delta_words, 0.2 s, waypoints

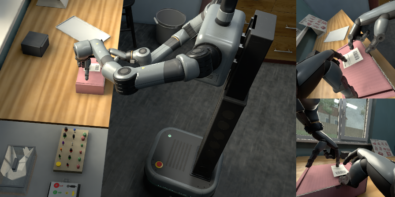R -98 1241 1333, -68 68 -27, -68 -45 58, 22, tips 17 21 124, 26 76 125, 6 44 74, -13 40 66. L -180 1246 1276, 3 99 -15, 18 -15 -97, 67, tips 17 13 122, 28 -97 125, 6 -44 75, -13 -40 66. Base. Camera 2095, 8 74 67, 99 -11 0

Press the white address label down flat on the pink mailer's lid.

R right 12 up 6 away 8 tipaway 0 open 25t500480500i501516500m500500500r500500501 L down 6 near 3 tipnear 1 close 2t500500500i499505501m500500500r500501500 B500500500
